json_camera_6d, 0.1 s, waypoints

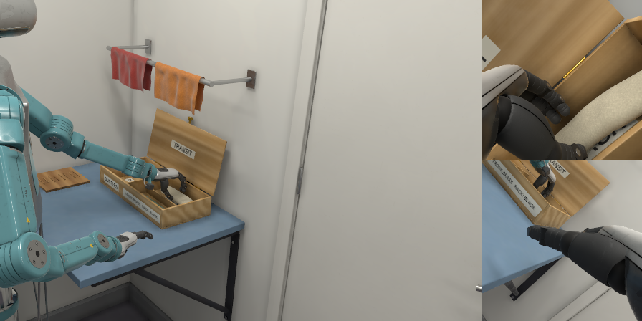R -316 289 1476, 10 73 68, 43 -65 63, 48, tips 76 70 97, 24 128 111, 5 138 115. L -242 123 1940, 25 78 58, -74 53 -40, 39, tips 15 -20 124, 21 -74 125, 4 -74 125. Base. Camera 1675, 9 -93 -36
{"right": {"position": [-0.316, 0.289, 1.476], "rotation": [-0.899, -0.224, 0.377, 0.426, -0.649, 0.631], "gripper": 0.048, "thumb": [0.076, 0.070, 0.097], "index": [0.024, 0.128, 0.111], "middle": [0.005, 0.138, 0.115]}, "left": {"position": [-0.242, 0.123, 1.940], "rotation": [0.620, 0.336, -0.709, -0.745, 0.535, -0.399], "gripper": 0.039, "thumb": [0.015, -0.020, 0.124], "index": [0.021, -0.074, 0.125], "middle": [0.004, -0.074, 0.125]}, "base": [0.000, 0.000, 0.000]}

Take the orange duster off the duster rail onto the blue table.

{"right": {"position": [-0.316, 0.288, 1.476], "rotation": [-0.899, -0.224, 0.377, 0.426, -0.649, 0.631], "gripper": 0.096, "thumb": [0.020, -0.007, 0.124], "index": [0.021, 0.106, 0.124], "middle": [0.004, 0.106, 0.126]}, "left": {"position": [-0.243, 0.122, 1.940], "rotation": [0.621, 0.336, -0.709, -0.745, 0.535, -0.399], "gripper": 0.039, "thumb": [0.015, -0.021, 0.124], "index": [0.021, -0.074, 0.125], "middle": [0.004, -0.075, 0.125]}, "base": [0.000, 0.000, -0.001]}
